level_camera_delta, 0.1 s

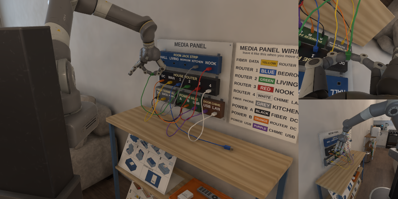R 12 292 1286, 10 94 34, -94 -3 34, 10, tips 0 -18 157, 30 126 155, 0 16 160, -30 126 156. Base. Camera 582, -1 33 95, 100 3 0

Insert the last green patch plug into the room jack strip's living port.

R529470489500518499490t500507496i500500500m500490494r500500501 B500500500
